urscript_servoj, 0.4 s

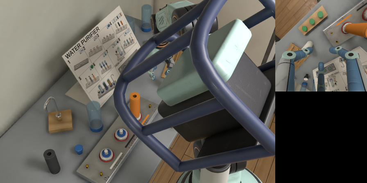R joints 44 28 100 6 48 -72, 357 -353 192, 0 0 -100, 91 40 0, 52, tips 0 -34 146, 29 17 146, -30 17 146. Torso joints 302. Base. Camera -69 547 1189, 34 -57 -75, -86 -50 0
servoj([0.7738, 0.4866, 1.7424, 0.0990, 0.8412, -1.2536])
rq_move(162)
set_thumb([0.000, -0.034, 0.146])
set_index([0.029, 0.017, 0.146])
set_middle([-0.030, 0.017, 0.146])
set_torso([0.302])
set_base([0.000, 0.000, 0.0000])

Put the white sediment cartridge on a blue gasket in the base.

servoj([0.8765, 0.6126, 1.5879, 0.1065, 0.8745, -1.0787])
set_index([0.030, 0.017, 0.146])
set_middle([-0.029, 0.016, 0.146])
